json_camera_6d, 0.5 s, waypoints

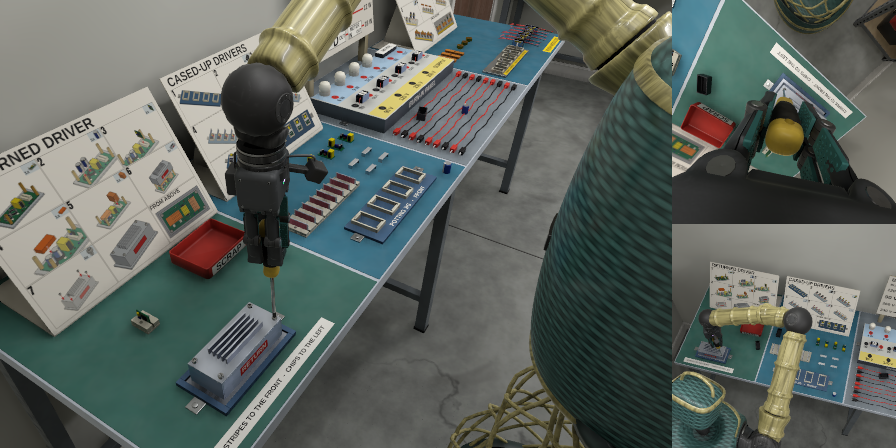R -100 30 778, -2 78 62, -15 61 -78, 31. Base. Camera 726, 3 -78 -62
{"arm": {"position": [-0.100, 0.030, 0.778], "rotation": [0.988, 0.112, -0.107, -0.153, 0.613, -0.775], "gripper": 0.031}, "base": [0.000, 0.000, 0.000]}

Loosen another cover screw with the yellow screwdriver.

{"arm": {"position": [-0.102, 0.031, 0.779], "rotation": [0.600, -0.485, 0.637, 0.800, 0.387, -0.459], "gripper": 0.025}, "base": [0.000, 0.000, 0.000]}
